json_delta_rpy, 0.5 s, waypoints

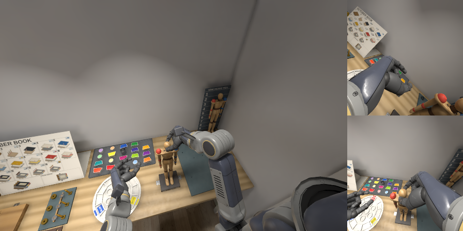R 429 -65 1170, 10 57 -81, 99 -15 2, 12, tips 16 28 124, 15 66 125, 6 45 63, -10 43 56, -22 42 50. L 419 87 1103, 73 -59 -34, -63 -78 0, 19, tips 15 -23 124, 15 -71 126, 7 -44 74, -10 -40 66, -22 -39 60. Base. Camera 112 -18 1633, 71 -16 -69, -21 -98 0

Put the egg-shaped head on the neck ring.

{"right": {"position": {"x": 0.0, "y": 0.0, "z": -0.6}, "rotation": {"roll": 0.0, "pitch": 0.1, "yaw": 0.0}, "grip": 0.22, "thumb": {"thumb_x": -0.4, "thumb_y": -7.5, "thumb_z": 0.1}, "index": {"index_x": -0.1, "index_y": 7.1, "index_z": 0.1}, "middle": {"middle_x": 0.0, "middle_y": -0.5, "middle_z": 2.5}, "ring": {"ring_x": 0.0, "ring_y": -0.9, "ring_z": 1.9}, "little": {"little_x": 0.2, "little_y": -1.0, "little_z": 2.0}}, "left": {"position": {"x": 0.0, "y": -0.1, "z": 0.1}, "thumb": {"thumb_x": 0.1, "thumb_y": 0.0, "thumb_z": 0.0}, "index": {"index_x": -0.1, "index_y": 0.3, "index_z": -0.1}, "middle": {"middle_x": -0.9, "middle_y": -0.3, "middle_z": 0.1}, "ring": {"ring_x": -0.1, "ring_y": 0.2, "ring_z": -0.3}, "little": {"little_x": 0.2, "little_y": 0.0, "little_z": 0.1}}, "base": {"forward": 0.1, "left": 0.1, "turn_left": 0.0}}
